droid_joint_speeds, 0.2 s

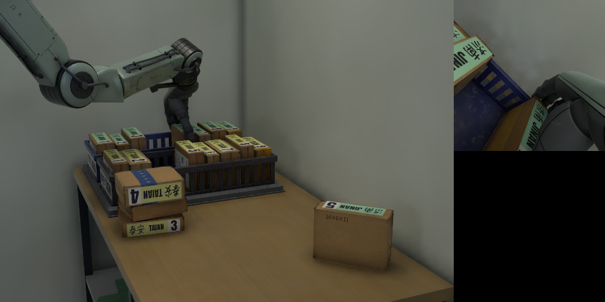R joints -18 30 70 30 -75 -69, 671 302 103, 19 -2 -98, 13 99 1, 115, tips 20 -16 145, 27 132 145, 5 130 149, -16 126 145. Torso joints 678. Base. Camera -23 -1221 521, 46 84 -27, 88 -48 -1

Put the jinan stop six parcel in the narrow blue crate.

[0.02, 0.03, -0.06, 0.02, 0.02, -0.04, 0.02, 0.000, 0.000, 0.000, 0.000, 0.000, 0.000, 0.000, 0.000, 0.000, 0.000, 0.000, 0.000, 0.000, -0.001, 0.000, 0.00]
